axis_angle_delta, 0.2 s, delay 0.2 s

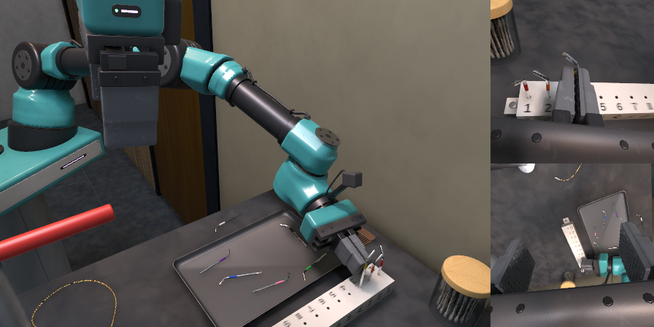R 753 -216 400, -9 -10 -99, -79 62 1, 94. L 957 27 76, 78 -56 -26, -59 -81 0, 2. Camera 992 -433 530, -40 75 -53, 88 47 0

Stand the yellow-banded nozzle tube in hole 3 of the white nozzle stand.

left position: 0.0 0.0 -0.5; gripper: 0.0
